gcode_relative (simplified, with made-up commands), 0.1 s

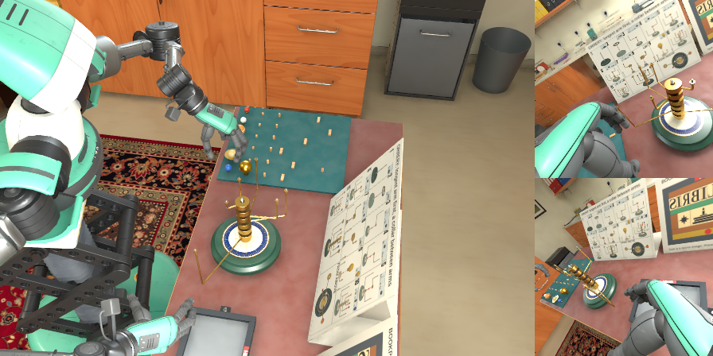R 296 -336 924, -8 88 -48, 96 -5 -27, 96, tips 15 -12 123, 21 106 124, 4 106 125, -13 107 122, -28 104 102. L 429 47 945, -2 -15 -99, -98 18 -1, 50, tips 15 -14 125, 24 -79 126, 6 -79 125, -10 -40 66, -22 -39 59. Base. Camera 493 -869 1869, 3 67 -74, 100 -7 -2

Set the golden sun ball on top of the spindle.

T2 G91 G1 X4.9 Y13.4 Z-14.8 A1.5 B-0.2 C3.7 S50.6
